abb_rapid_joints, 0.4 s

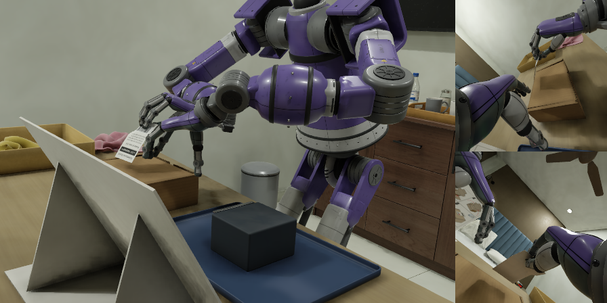R joints 70 33 -91 119 135 93 -94, 512 -65 175, 81 -16 -56, 57 5 82, 0, tips 15 44 124, 22 54 125, 4 55 125, -12 55 121. L joints 78 49 -65 98 88 -45 -26, 527 101 129, 9 -18 -98, -47 86 -20, 96, tips 15 12 123, 21 -105 124, 4 -106 125, -12 -107 121. Torso joints 459. Base. Camera 1024 987 417, -57 -79 -25, -82 57 4
T_ROB_R: MoveAbsJ [70.3,33.3,-91.4,119.2,134.5,93.4,-94.0], vmax, fine, tool0;
T_ROB_R: g_MoveTo 0.0;
T_ROB_R: Set_thumb [15.4,43.8,123.8];
T_ROB_R: Set_index [21.8,54.1,124.8];
T_ROB_R: Set_middle [4.2,55.4,125.1];
T_ROB_R: Set_ring [-12.3,54.8,120.8];
T_ROB_L: MoveAbsJ [77.9,49.5,-65.2,97.9,87.6,-44.5,-26.1], vmax, fine, tool0;
T_ROB_L: g_MoveTo 96.0;
T_ROB_L: Set_thumb [14.8,11.9,122.8];
T_ROB_L: Set_index [21.1,-105.5,124.3];
T_ROB_L: Set_middle [4.3,-106.2,125.2];
T_ROB_L: Set_ring [-12.3,-106.9,121.2];
Set_torso [459.1];
Set_base [0.0,0.0,0.0];

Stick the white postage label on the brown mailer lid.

T_ROB_R: MoveAbsJ [69.3,29.9,-91.0,115.3,133.7,96.4,-95.1], vmax, fine, tool0;
T_ROB_R: Set_thumb [17.4,54.8,119.8];
T_ROB_R: Set_index [20.5,43.0,119.7];
T_ROB_R: Set_middle [4.2,52.4,124.1];
T_ROB_R: Set_ring [-12.3,54.9,120.8];
T_ROB_L: MoveAbsJ [77.8,49.5,-65.2,97.9,87.7,-44.5,-26.2], vmax, fine, tool0;
T_ROB_L: Set_thumb [14.8,12.1,122.7];
T_ROB_L: Set_index [21.1,-105.3,124.6];
T_ROB_L: Set_middle [4.3,-106.0,125.2];
T_ROB_L: Set_ring [-12.3,-107.1,121.2];
